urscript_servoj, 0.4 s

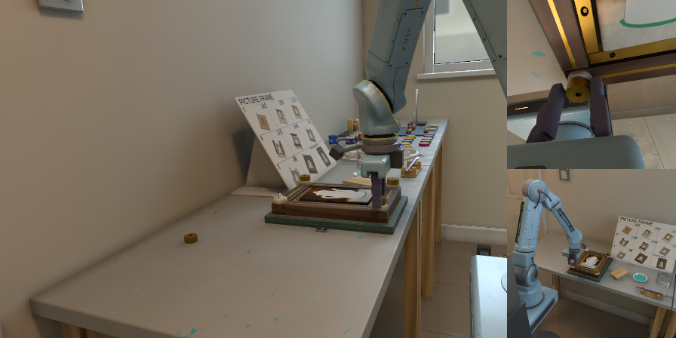R joints -5 18 -36 139 14 32 122, 345 -139 63, 0 0 -100, 0 -100 0, 32. Torso joints 397. Base. Camera 203 691 304, 44 -87 -20, -90 -43 -7
servoj([-0.0951, 0.3125, -0.6344, 2.4300, 0.2476, 0.5661, 2.1312])
rq_move(141)
set_torso([0.397])
set_base([0.000, 0.000, 0.0000])

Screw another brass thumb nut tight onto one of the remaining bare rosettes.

servoj([0.0988, 0.2865, -0.3710, 2.4074, 0.0874, 0.5472, 1.3801])
set_base([0.000, 0.000, -0.0001])
